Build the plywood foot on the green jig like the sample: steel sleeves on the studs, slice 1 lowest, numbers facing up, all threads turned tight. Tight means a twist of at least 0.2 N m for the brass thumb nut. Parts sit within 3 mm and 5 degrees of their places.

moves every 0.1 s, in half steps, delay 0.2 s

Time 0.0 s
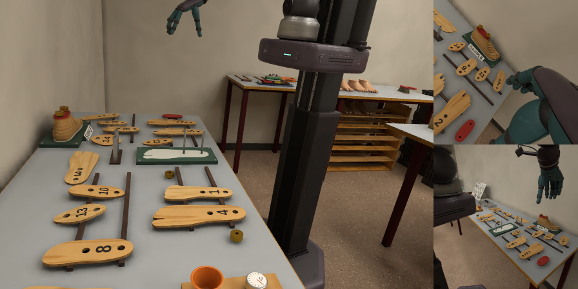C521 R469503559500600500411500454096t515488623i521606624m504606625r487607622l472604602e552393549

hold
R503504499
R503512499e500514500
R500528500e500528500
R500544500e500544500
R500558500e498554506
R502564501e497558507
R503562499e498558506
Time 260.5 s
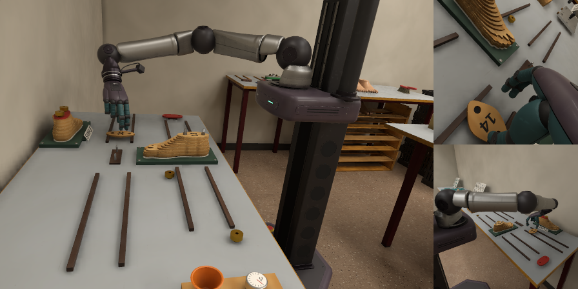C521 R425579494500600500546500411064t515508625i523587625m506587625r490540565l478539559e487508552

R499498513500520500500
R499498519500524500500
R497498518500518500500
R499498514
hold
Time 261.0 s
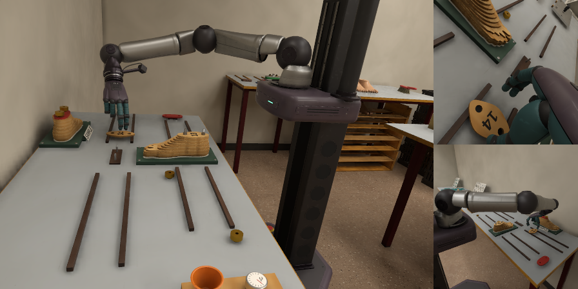C521 R425579496500600501537500407069t515505624i523589625m506589625r490540566l478539560e489507555

hold
hold
hold
R503512499500498500500
R503526499500494500500
R503542499500492500500
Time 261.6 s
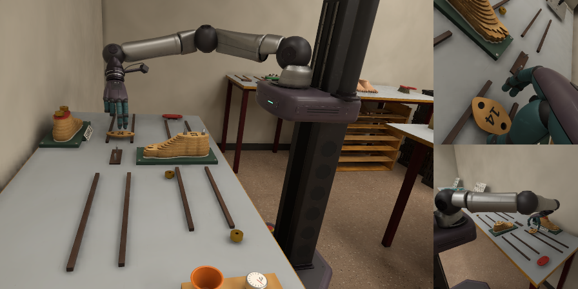C521 R424579498500600500534500406069t515505624i523589625m506589625r490540566l478539560e490507556

R501548498500492500500t500506500i500496500m500495500
R503544499500494500500
R503536499i500496500m500495500
R502520501t500505500i500495500m500495500
R502510501t500504500m500495500
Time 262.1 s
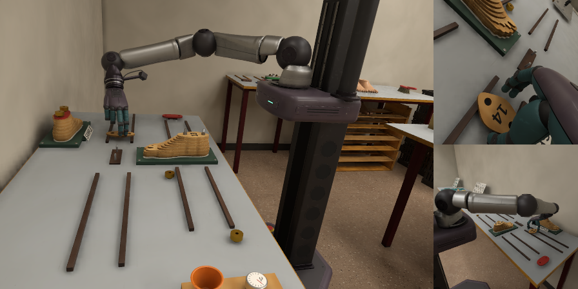C521 R424587497501600500539500408060t515510624i523586625m506585625r490540566l478539560e488512553

Rt500504500i500495500m500495500
Rt500499500i500495500m501500500
Ri500495500m500501500
Ri500499500
Rt501508500i500498500m500496500r500500499l501500499
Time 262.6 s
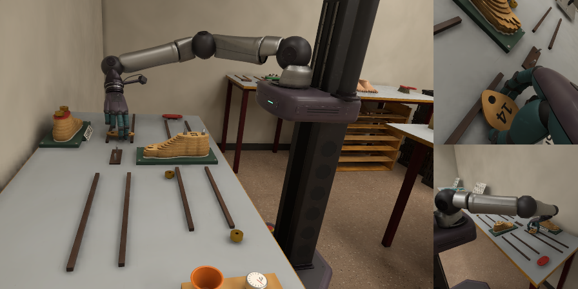C521 R424589498500600500539500408053t515512624i523579626m506581625r490540566l478539560e488513553

Rt501515499i500496500m500493499r500500497l501500497
R505484498t501520497i500492499m500491498
R510458495502498501500t501517497r500500497l501500497
R528426487504498501500t501518497i499490498m500490498r500500497l501500497e513452522
R552402477506498502500e523432535
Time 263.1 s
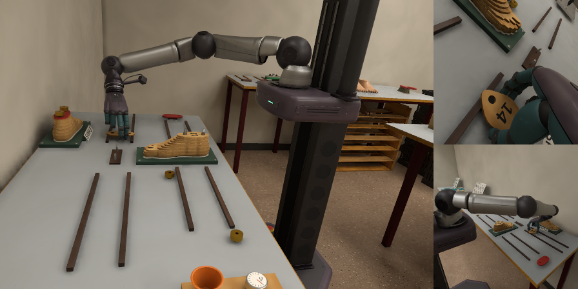C521 R424588497501600500539500408049t515515624i524579626m506580625r490540563l479539557e488511554

R576388465508496501500r500500497l500500498e530416538
R594386457510496502500r500500497l500500498e537404536
R610394448513496501500e539402528
R626414442514496501500i499491499r500501498l500501498
R638438438516494502500
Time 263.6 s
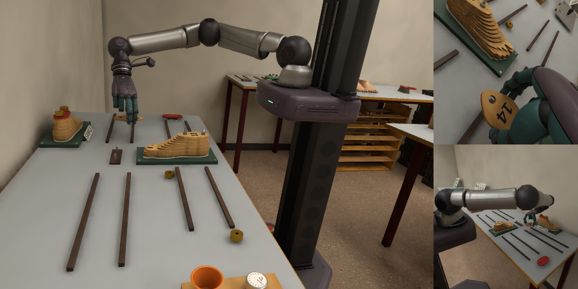C521 R436569492499600505541505409049t515514624i524578625m506579625r490540559l479539554e495495561

R646464434516494502500
R651484432514494501500r500501499l500501499e524430492
R653494433514494501500e517438483
R650502434513494501500
R645508436511496500500r499501499l500501499
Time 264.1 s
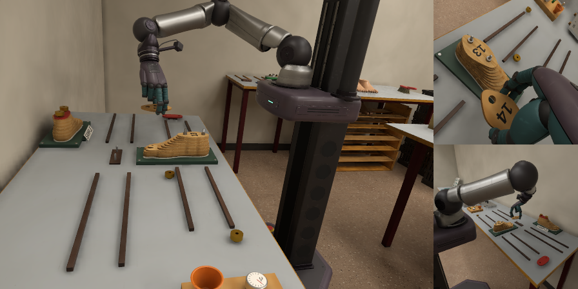C521 R463559480497599516544516412049t515515624i524578625m506579625r490541557l478541552e501478561

R624522445509496499500
R593538459
R557540475
R530528488500500500500
R514514497
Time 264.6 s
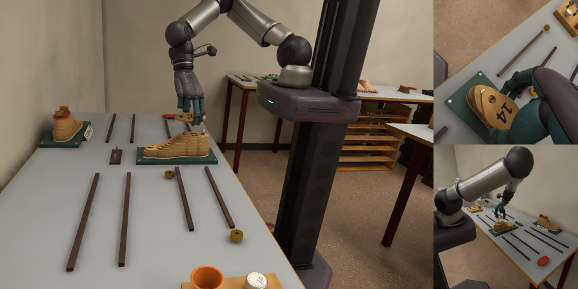C521 R488563469496597523547523414049t515515624i524578625m506579625r490542556l478542551e500471554

hold
hold
hold
hold
hold
R497506497
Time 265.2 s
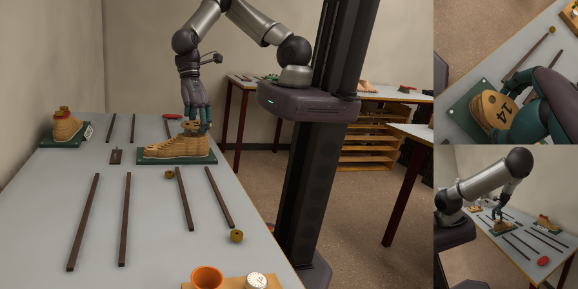C521 R490566468496597523546522414049t515515624i524578625m506579625r490542556l478542551e500471554

R492514493499498502500
R492522493
R495526496497498501500
R499524502492500499500
R501518503486500499500e500540532
R502512505484500498500
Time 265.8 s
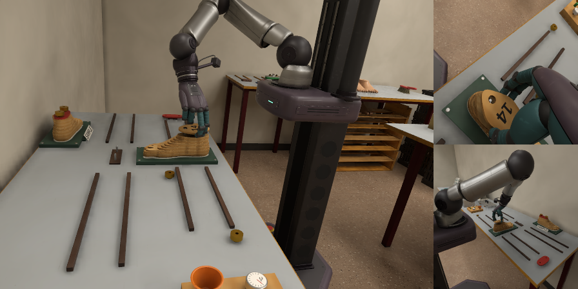C521 R489570467495598522547521414049t515515624i524578625m506579625r490542556l478542551e497474553

R500506504484500498500
R500502504488500498500
R500500506
R500502506493500497500
R500502506488500498500
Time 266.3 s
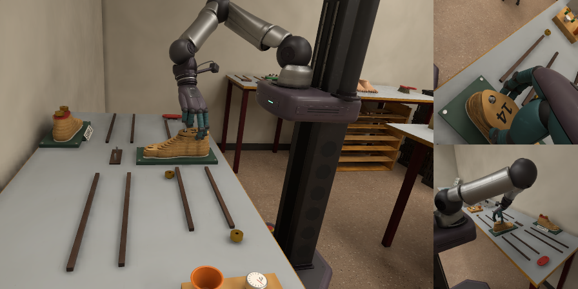C521 R489571467497599513547512413049t515515624i524578625m506579625r490542556l478542551e499480559

R500502504484500496500
R501502503482500497500
R501502503484500496500
R502502501486500497500
hold
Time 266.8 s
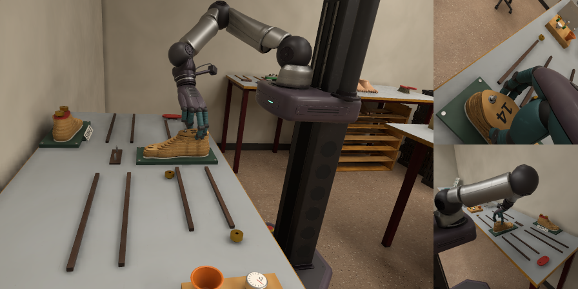C521 R489572467499600503548503412049t515515624i524578625m506579625r490542556l478542551e501486565

hold
hold
hold
Rt500509499i499495500m500495499
Rt500499500i500499500m500499500
Rt500498500i500502500m500502500
